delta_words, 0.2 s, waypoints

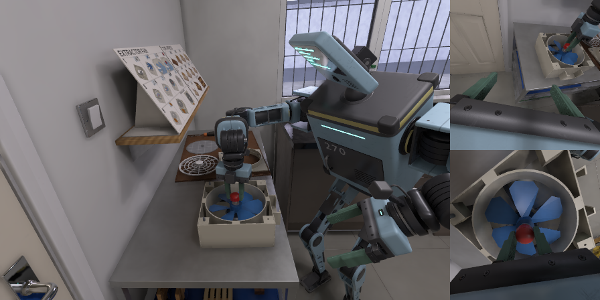R 7 488 651, 1 100 0, 94 -1 -33, 35. L 208 387 353, -71 64 28, 36 -1 93, 110. Base. Camera 606, -3 43 90, 100 6 0

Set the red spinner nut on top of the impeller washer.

R down 6 tipaway 0 close 5 L right 0 cw 1 B500500500
